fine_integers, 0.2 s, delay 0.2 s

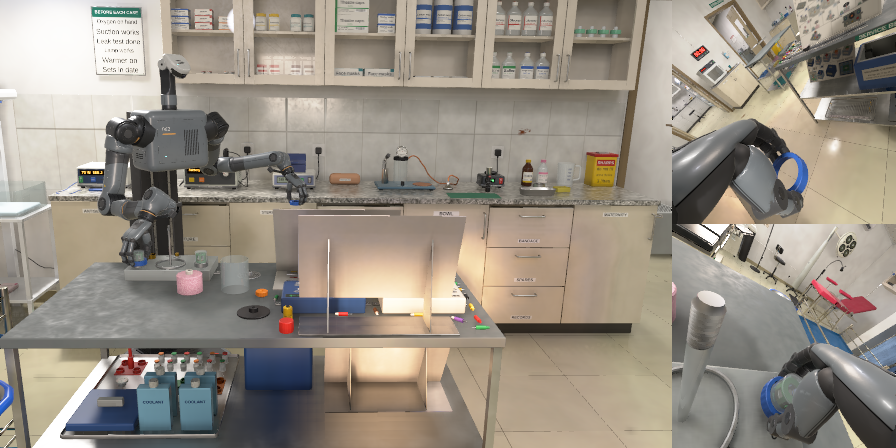R 436 -380 63, 0 0 -100, 20 -98 0, 48, tips 15 15 123, 27 79 125, 6 79 125, -14 43 57. L 241 545 113, -1 0 -100, -99 -16 1, 50, tips 17 -13 124, 27 -80 125, 6 -79 124, -14 -43 56. Base. Camera 2199 -1278 656, -66 71 -24, 73 68 2
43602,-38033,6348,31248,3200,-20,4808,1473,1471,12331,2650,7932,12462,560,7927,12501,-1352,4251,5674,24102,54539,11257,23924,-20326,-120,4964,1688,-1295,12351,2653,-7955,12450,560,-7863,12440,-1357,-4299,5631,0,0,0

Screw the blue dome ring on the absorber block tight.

43474,-38043,6343,31380,1399,-11,3303,2237,4775,11524,2556,6302,12190,560,6247,12071,-1342,4255,5665,24072,54510,11298,23927,-20330,-119,3463,1688,-2995,12151,2753,-7160,12362,460,-6986,12241,-1347,-4303,5624,-3,-7,-4
